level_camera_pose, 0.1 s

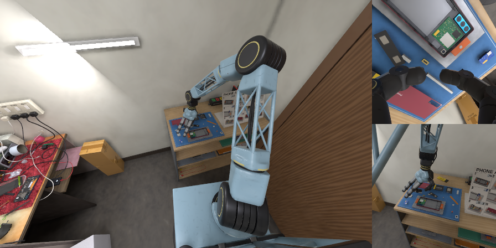R 27 777 658, -7 99 -13, -52 -15 -84, 19, tips 0 -24 158, 30 124 157, 0 18 160, -30 124 157. Camera 851, 0 75 66, 100 0 0
R507694414493599487448485416019t500500500i500500500m500500500r500500500

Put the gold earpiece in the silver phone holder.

R506694416493600494424491436017t500501498i500499501m500497499r500500501
